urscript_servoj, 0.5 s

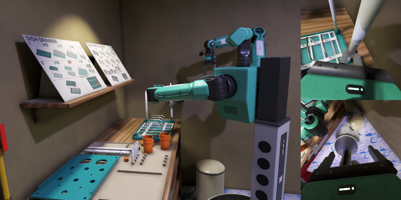R joints 162 37 -132 121 -39 79 -123, 399 -182 424, 0 0 -100, 0 -100 0, 110. L joints 81 14 -92 103 32 -94 96, 646 -18 166, 75 11 -65, 14 -99 0, 17. Torso joints 601. Base. Camera -530 1232 546, 74 -64 -19, -66 -75 -4
servoj([2.8321, 0.6460, -2.2952, 2.1043, -0.6731, 1.3774, -2.1512]) # right
rq_move(0) # right
servoj([1.4174, 0.2516, -1.6025, 1.7930, 0.5537, -1.6379, 1.6720]) # left
rq_move(216) # left
set_torso([0.601])
set_base([0.000, 0.000, 0.0000])

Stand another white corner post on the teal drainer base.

servoj([1.3907, 0.2460, -1.6254, 1.7777, 0.5068, -1.6129, 1.6799]) # left
rq_move(233) # left
set_base([0.000, 0.000, -0.0006])
